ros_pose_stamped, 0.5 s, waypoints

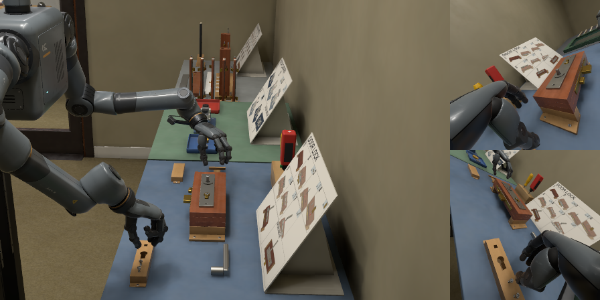R 391 -231 88, 1 1 -100, 83 56 2, 21, tips 17 28 124, 25 65 125, 6 66 124, -13 40 67. L 547 292 90, 18 -32 -93, -76 56 -33, 64, tips 17 -6 124, 27 -87 125, 6 -87 124, -13 -40 67. Base. Camera 586 -1481 826, 0 93 -37, 100 1 3
right_pose: {position: {x: 0.3910, y: -0.2311, z: 0.0875}, orientation: {x: 0.471, y: 0.882, z: 0.009, w: 0.002}}
right_gripper: {position: 0.0211}
right_thumb: {thumb_x: 0.0173, thumb_y: 0.0282, thumb_z: 0.1235}
right_index: {index_x: 0.0252, index_y: 0.0655, index_z: 0.1246}
right_middle: {middle_x: 0.0056, middle_y: 0.0661, middle_z: 0.1245}
right_ring: {ring_x: -0.0131, ring_y: 0.0404, ring_z: 0.0668}
left_pose: {position: {x: 0.5470, y: 0.2920, z: 0.0897}, orientation: {x: -0.429, y: 0.884, z: -0.183, w: 0.010}}
left_gripper: {position: 0.0642}
left_thumb: {thumb_x: 0.0168, thumb_y: -0.0062, thumb_z: 0.1236}
left_index: {index_x: 0.0272, index_y: -0.0868, index_z: 0.1247}
left_middle: {middle_x: 0.0056, middle_y: -0.0871, middle_z: 0.1243}
left_ring: {ring_x: -0.0131, ring_y: -0.0403, ring_z: 0.0670}
base: {forward: 0.0000, left: 0.0000, turn_left: 0.000}

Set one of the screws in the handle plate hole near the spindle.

right_pose: {position: {x: 0.3741, y: -0.2413, z: 0.0767}, orientation: {x: 0.452, y: 0.892, z: 0.001, w: -0.003}}
right_gripper: {position: 0.0071}
right_thumb: {thumb_x: 0.0169, thumb_y: 0.0345, thumb_z: 0.1218}
right_index: {index_x: 0.0248, index_y: 0.0610, index_z: 0.1240}
right_middle: {middle_x: 0.0056, middle_y: 0.0610, middle_z: 0.1234}
right_ring: {ring_x: -0.0133, ring_y: 0.0397, ring_z: 0.0662}
left_pose: {position: {x: 0.5477, y: 0.2916, z: 0.0892}, orientation: {x: -0.430, y: 0.884, z: -0.183, w: 0.010}}
left_gripper: {position: 0.0644}
left_thumb: {thumb_x: 0.0169, thumb_y: -0.0060, thumb_z: 0.1236}
left_index: {index_x: 0.0273, index_y: -0.0867, index_z: 0.1246}
left_middle: {middle_x: 0.0056, middle_y: -0.0875, middle_z: 0.1243}
left_ring: {ring_x: -0.0131, ring_y: -0.0402, ring_z: 0.0670}
